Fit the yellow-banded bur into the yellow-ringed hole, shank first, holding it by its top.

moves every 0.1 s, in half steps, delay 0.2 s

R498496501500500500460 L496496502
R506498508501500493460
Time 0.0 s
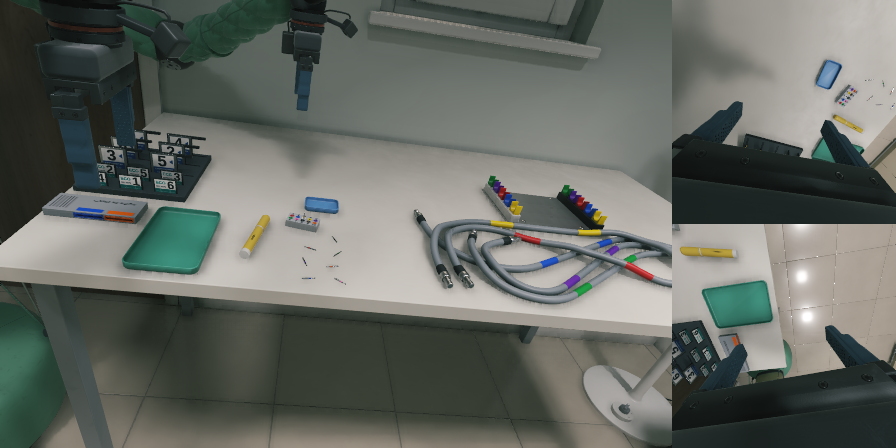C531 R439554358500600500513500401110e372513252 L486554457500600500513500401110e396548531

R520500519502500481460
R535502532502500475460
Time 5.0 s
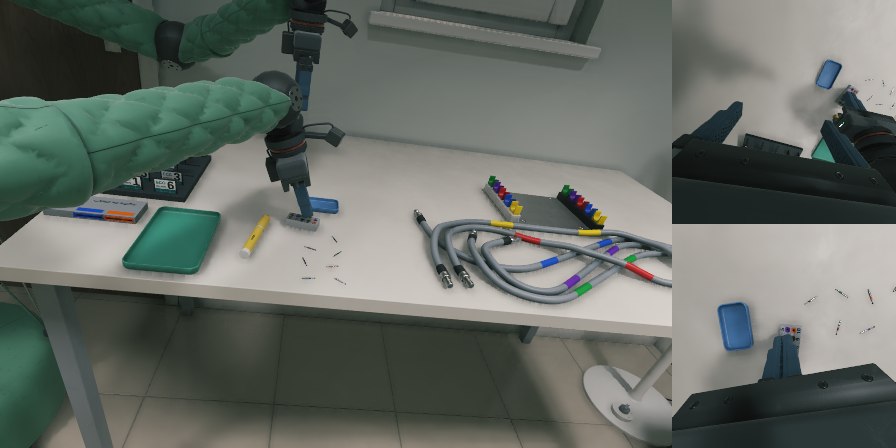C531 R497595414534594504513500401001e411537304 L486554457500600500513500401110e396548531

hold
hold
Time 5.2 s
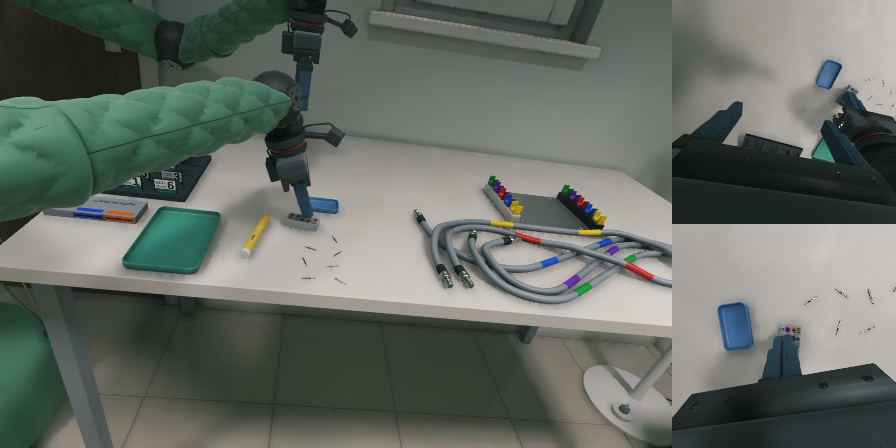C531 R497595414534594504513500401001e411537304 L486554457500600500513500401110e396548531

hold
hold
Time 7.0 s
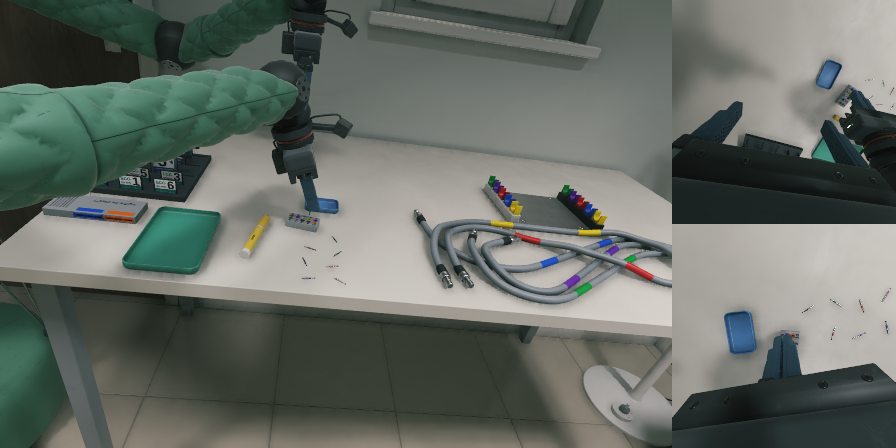C531 R500591414534594504513500401001e412535305 L486554457500600500513500401110e396548531

hold
hold
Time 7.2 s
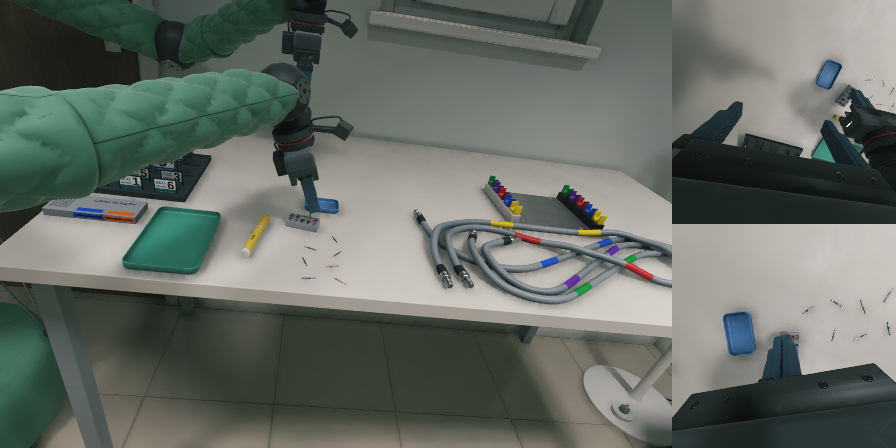C531 R500591414534594504513500401001e412535305 L486554457500600500513500401110e396548531

hold
R498502501
R498506501
R496506502
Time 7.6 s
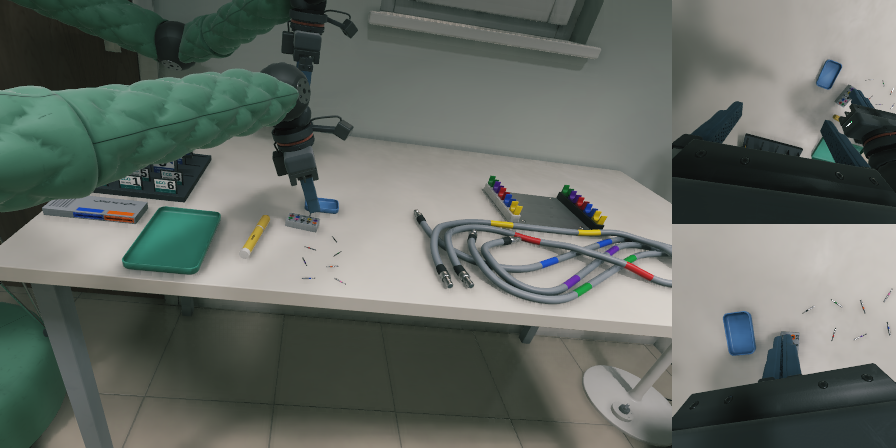C531 R500591414534594504513500401001e412535305 L486554457500600500513500401110e396548531

R496502502
R498500501
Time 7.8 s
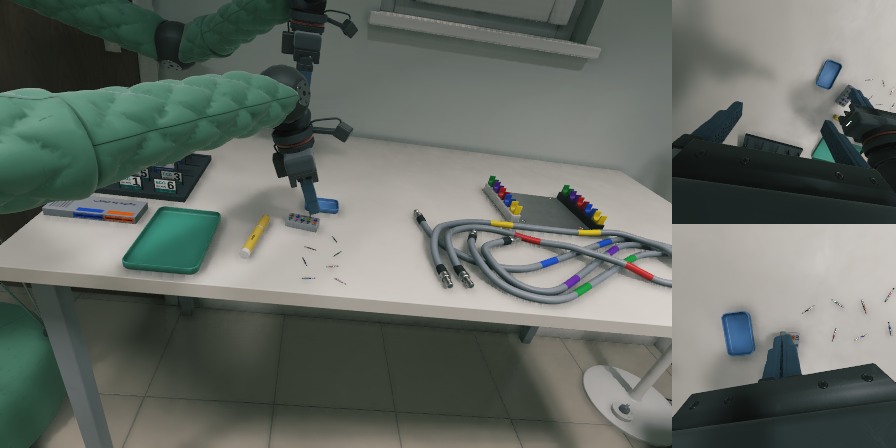C531 R500593414534594504513500401001e412536305 L486554457500600500513500401110e396548531

R498500501
hold
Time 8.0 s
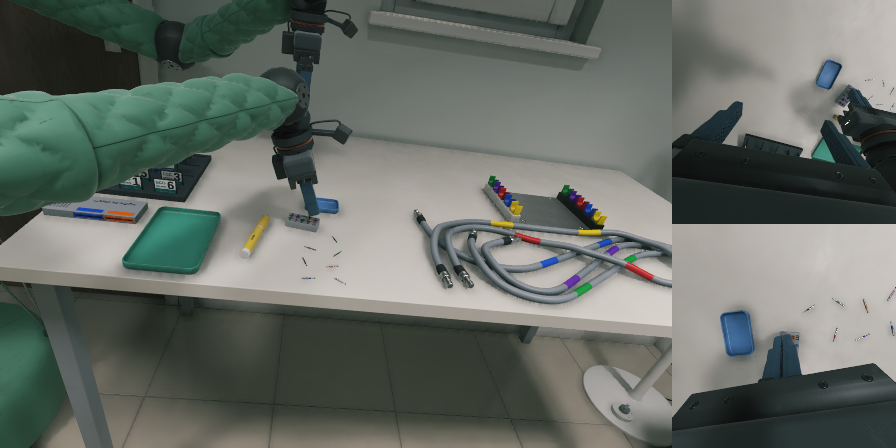C531 R500593414534594504513500401001e412536305 L486554457500600500513500401110e396548531

hold
hold
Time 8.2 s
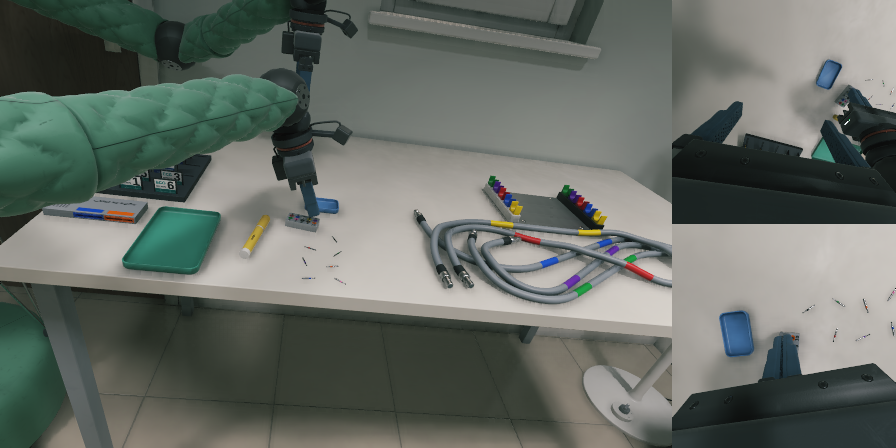C531 R500594413534594504513500401001e412536305 L486554457500600500513500401110e396548531

R499500503
R498504501
R498506501
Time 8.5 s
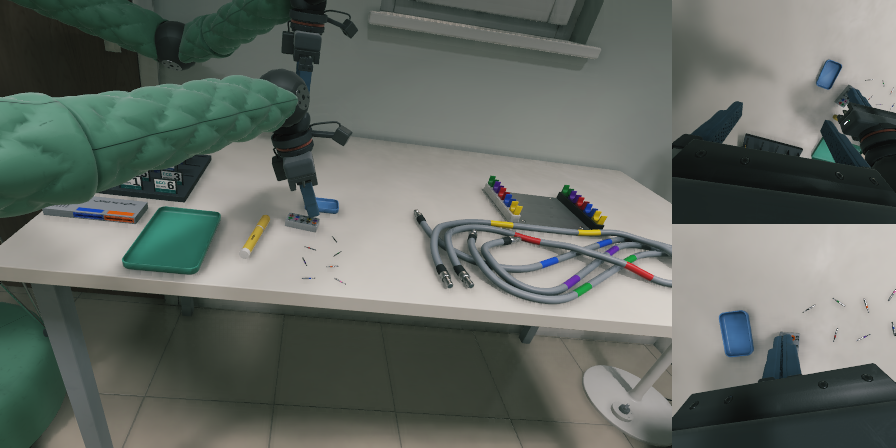C531 R500594414534594504513500401001e412536305 L486554457500600500513500401110e396548531

R498504501
R498504501
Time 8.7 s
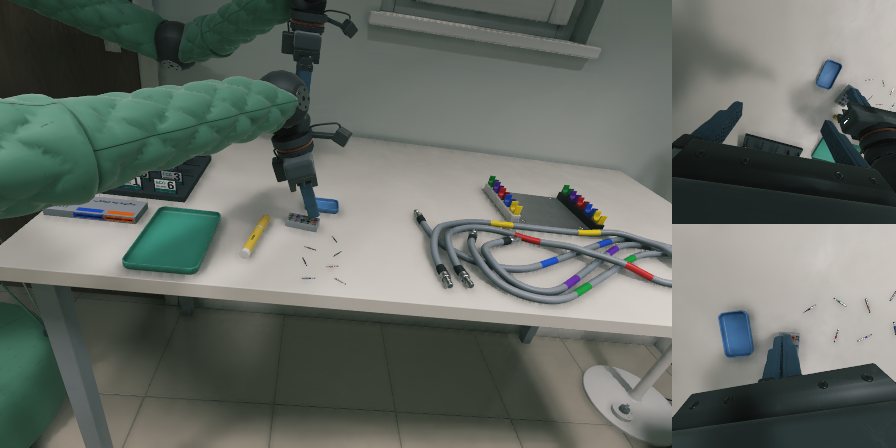C531 R500594414534594504513500401001e412536305 L486554457500600500513500401110e396548531

R498504501
R498502501
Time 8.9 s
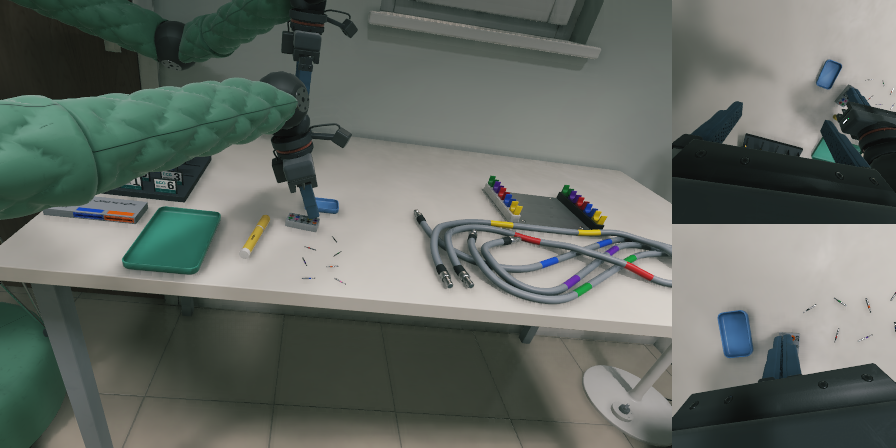C531 R500595414534594504513500401001e412537305 L486554457500600500513500401110e396548531

hold
hold
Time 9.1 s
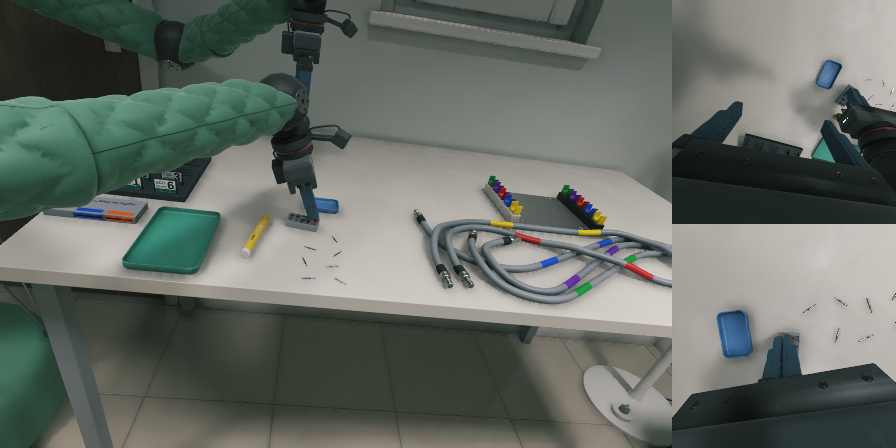C531 R500595414534594504513500401001e412537305 L486554457500600500513500401110e396548531

R498500501500500500525
hold
hold
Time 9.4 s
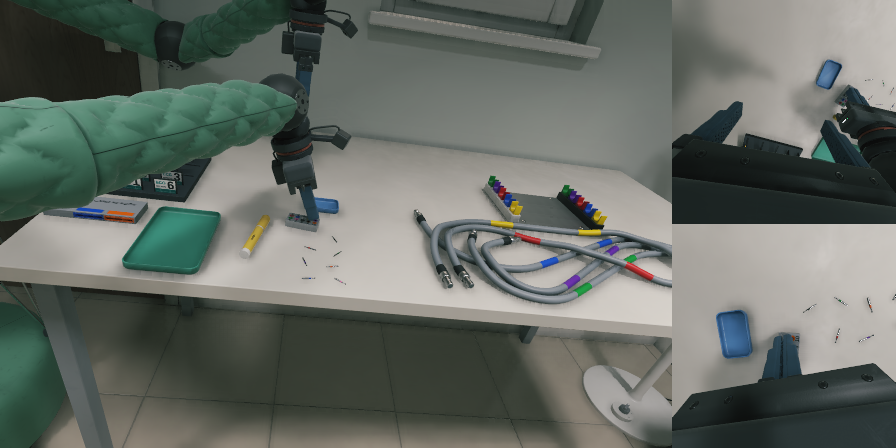C531 R500595414534594504513500401001e412537305 L486554457500600500513500401110e396548531

hold
hold
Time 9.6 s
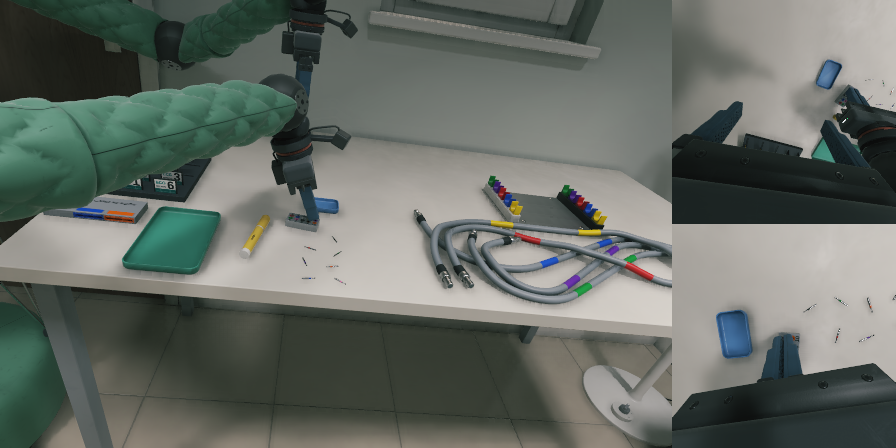C531 R500596413534594505513500401024e412537305 L486554457500600500513500401110e396548531

hold
hold
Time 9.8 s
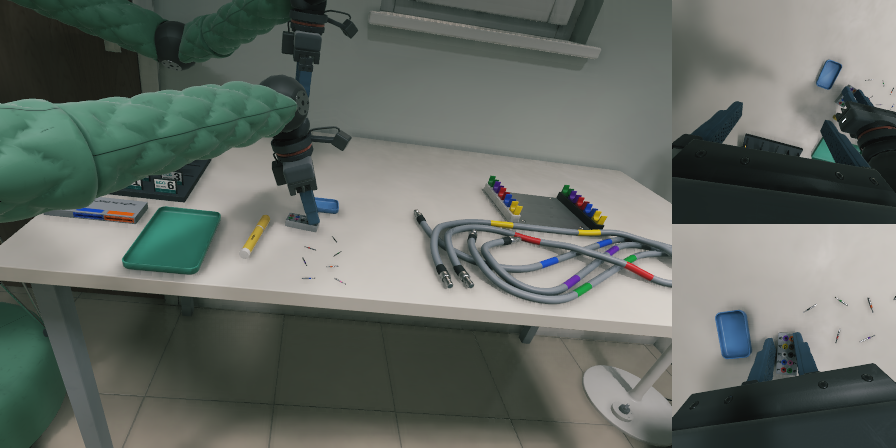C531 R500596413534594504513500401026e412537305 L486554457500600500513500401110e396548531

hold
R496476502
R496454502
R492432502
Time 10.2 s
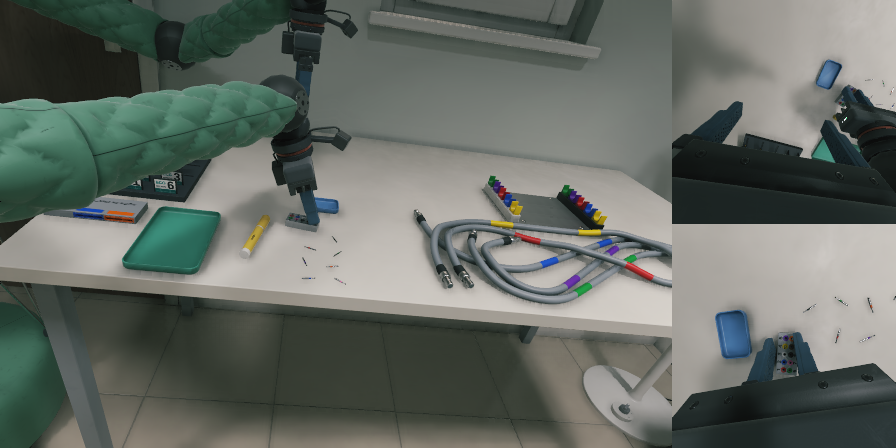C531 R500593413534594504513500401026e412536305 L486554457500600500513500401110e396548531

R485424500
R478418499
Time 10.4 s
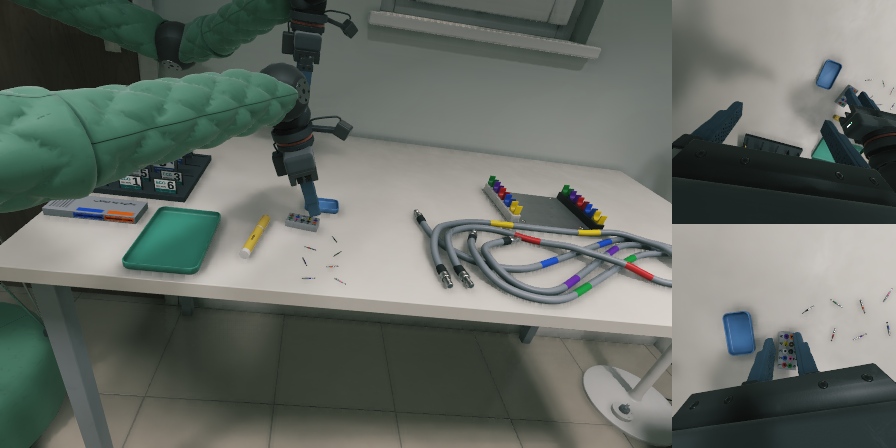C531 R500588413534594505513500401026e412533304 L486554457500600500513500401110e396548531

R472424497
R474442497
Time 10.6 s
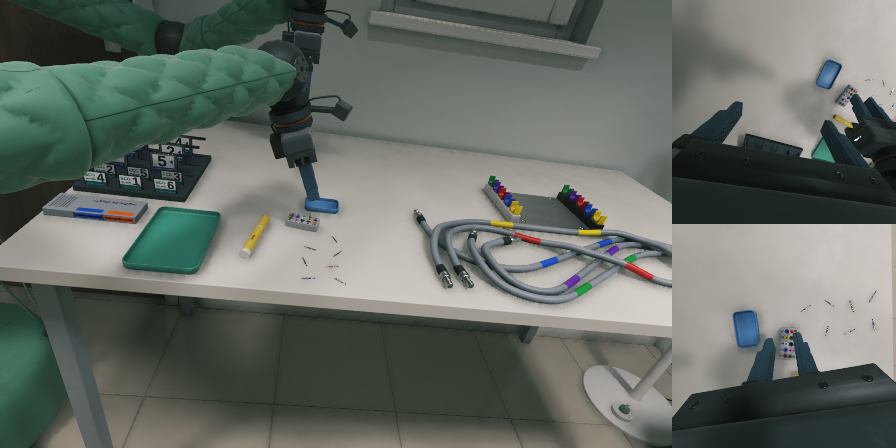C531 R497579413534594505513500401026e412530303 L486554457500600500513500401110e396548531

R478460499
R486482502
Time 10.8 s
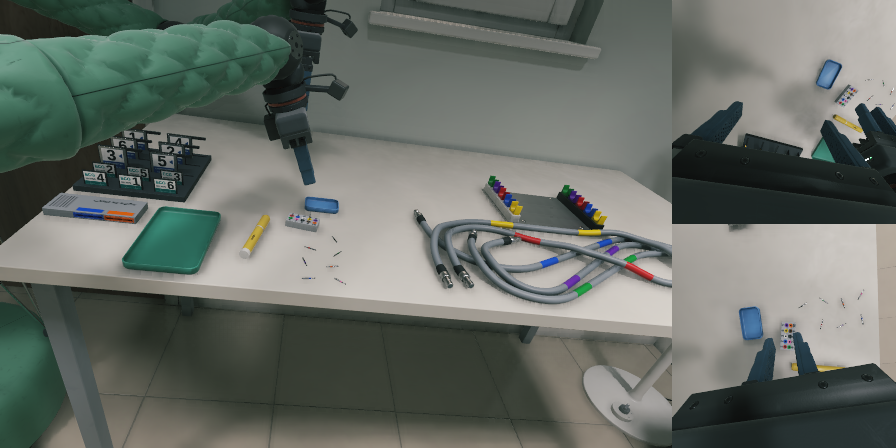C531 R495573413534594505513500401026e412527301 L486554457500600500513500401110e396548531

hold
hold
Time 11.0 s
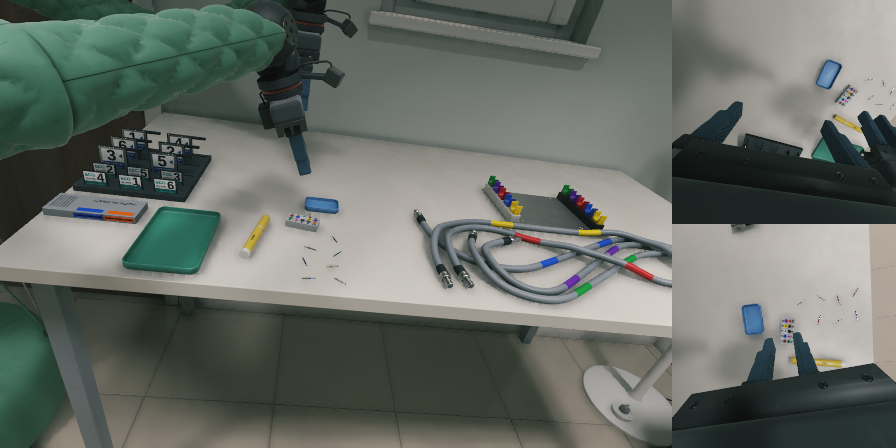C531 R493571413534594505513500401026e412526300 L486554457500600500513500401110e396548531

hold
hold
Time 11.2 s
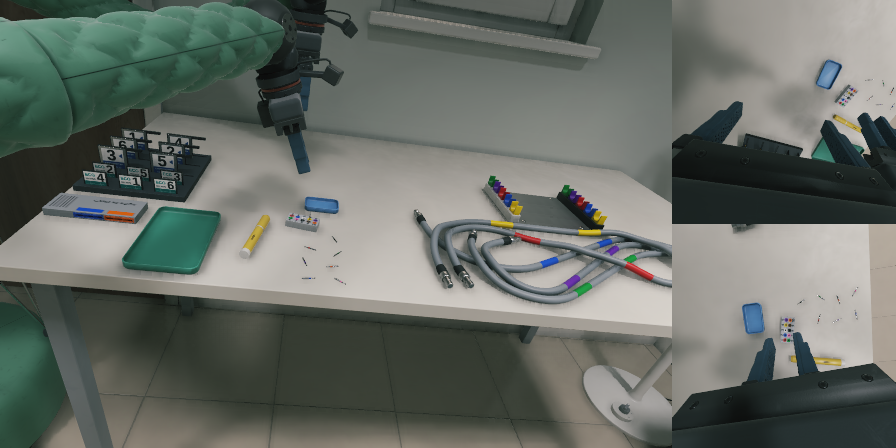C531 R493571413534594505513500401026e412526300 L486554457500600500513500401110e396548531

hold
hold
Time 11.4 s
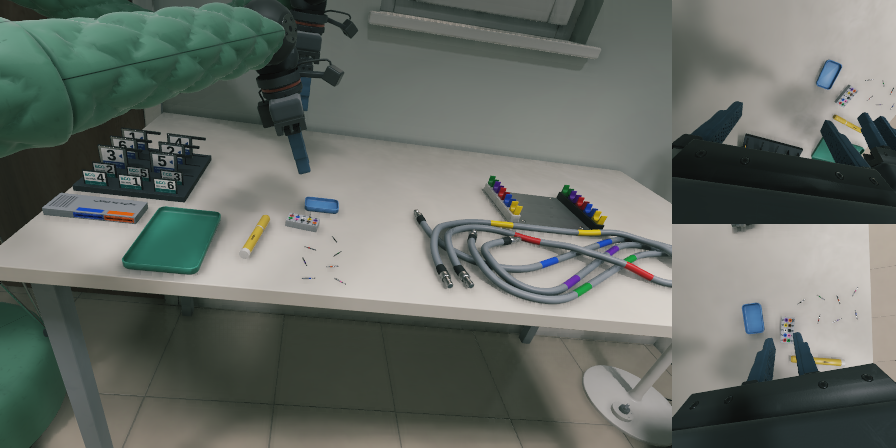C531 R493571413534594505513500401026e412526300 L486554457500600500513500401110e396548531

hold
hold
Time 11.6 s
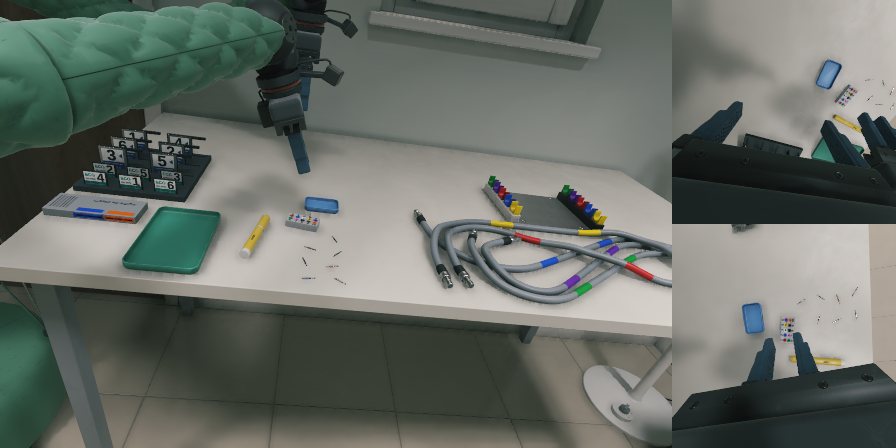C531 R493571413534594505513500401026e412526300 L486554457500600500513500401110e396548531

hold
hold
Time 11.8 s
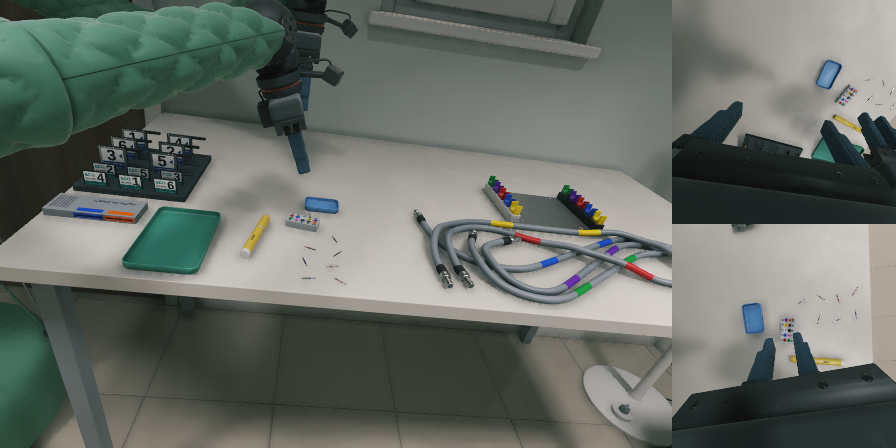C531 R493571413534594504513500401026e412526300 L486554457500600500513500401110e396548531

done
